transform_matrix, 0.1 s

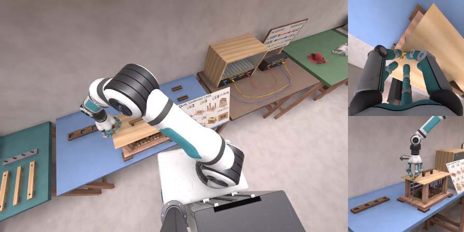R 411 478 242, 0 0 -100, -10 -99 0, 39, tips 0 -29 146, 16 -9 147, 22 30 146, -9 14 147, -27 -9 146. Base. Camera 6 175 1004, 49 -10 -87, -19 -98 0
matrix: 0.995 -0.104 -0.003 0.411 -0.104 -0.995 0.003 0.478 -0.003 -0.003 -1.000 0.242; gripper: 0.039; thumb: 0.000 -0.029 0.146; index: 0.016 -0.009 0.147; middle: 0.022 0.030 0.146; ring: -0.009 0.014 0.147; little: -0.027 -0.009 0.146
base: 0.000 0.000 0.000

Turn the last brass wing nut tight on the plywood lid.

matrix: 0.942 0.336 -0.004 0.411 0.336 -0.942 0.001 0.478 -0.004 -0.002 -1.000 0.242; gripper: 0.045; thumb: 0.000 -0.030 0.146; index: 0.023 -0.009 0.147; middle: 0.023 0.031 0.146; ring: -0.013 0.019 0.147; little: -0.028 -0.009 0.146
